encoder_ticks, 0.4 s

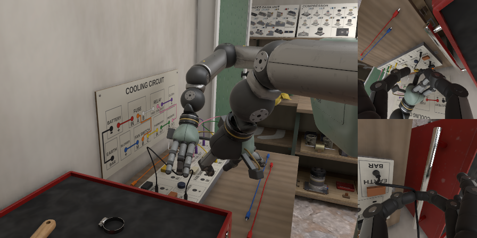R joints 94 34 -102 108 -44 2 78, 524 37 151, 12 58 -81, 1 81 58, 0, tips 0 -12 130, 23 78 145, 0 2 132, -23 78 145. L joints 121 71 -112 138 -53 13 11, 420 159 237, 18 -52 -83, 89 44 -9, 24, tips 0 22 145, 23 -102 129, 0 -20 147, -23 -102 130. Torso joints 724. Base. Camera 463 770 544, 8 -95 -29, -100 -9 1
3115,2429,890,3282,1552,2070,2935,0,0,-12,130,23,78,145,0,2,132,-23,78,145,3424,2854,770,3616,1443,2197,2172,24,0,22,145,23,-102,129,0,-20,147,-23,-102,130,724,0,0,2048

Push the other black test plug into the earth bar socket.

3120,2427,884,3282,1554,2071,2938,0,0,-4,125,23,78,145,0,-11,122,-23,78,145,3427,2854,772,3615,1439,2203,2173,24,0,21,145,23,-101,130,0,-21,146,-23,-103,130,722,0,0,2048
